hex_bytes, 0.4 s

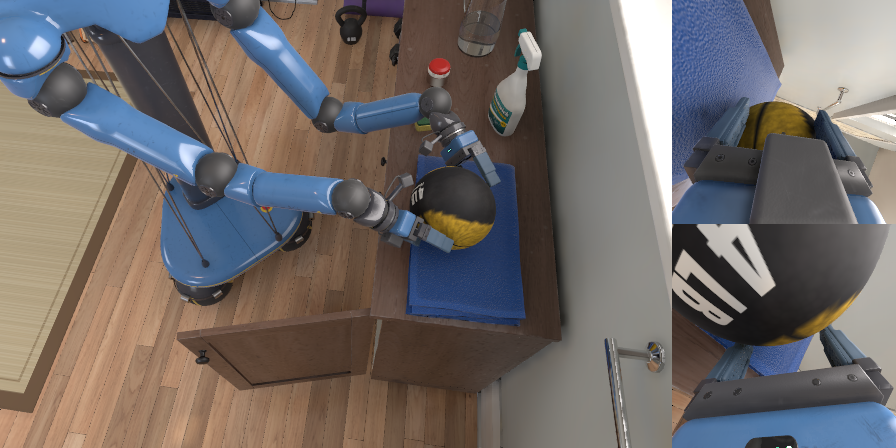R 182 931 456, 78 61 -13, 48 -72 -50, 94. L 306 915 584, 44 33 -84, 21 -94 -26, 94. Camera 1836, -2 88 47, 100 3 0

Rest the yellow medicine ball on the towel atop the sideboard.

7A17B79047C47DA8000008897528AD7E784B80F000
